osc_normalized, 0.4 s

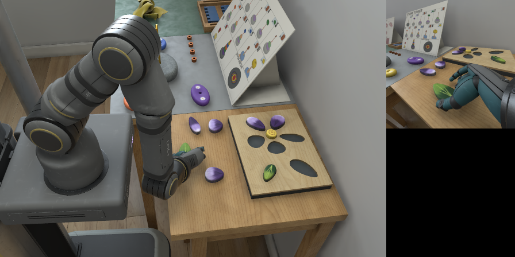R 321 93 29, -21 71 -67, 96 28 0, 36, tips 12 6 104, 13 72 105, 6 36 62. Base. Camera 314 -514 778, 3 68 -73, 100 -4 0

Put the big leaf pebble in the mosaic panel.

[-0.007, 0.029, -0.077, 0.000, 0.000, 0.000, 0.37, 0.000, 0.047, 0.001, 0.001, -0.046, 0.001, 0.000, 0.000, 0.000, 0.000, 0.000, 0.000]
